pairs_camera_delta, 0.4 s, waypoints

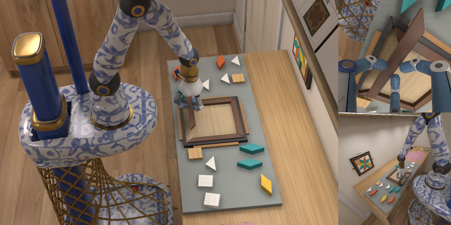R 90 -23 1933, 8 69 72, 99 -10 -1, 23, tips 0 -23 133, 14 10 131, -15 10 131. Base. Camera 2230, -7 -70 -71

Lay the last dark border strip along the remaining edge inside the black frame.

position x=-17 y=+38 z=-18 rotation rx=-0.7 ry=-0.8 rz=+0.3 grip=-15 thumb thumb_x=+0 thumb_y=+4 thumb_z=-2 index index_x=-1 index_y=-3 index_z=-1 middle middle_x=+0 middle_y=-2 middle_z=-1 | base forward=+0 left=+0 turn_left=+0.0
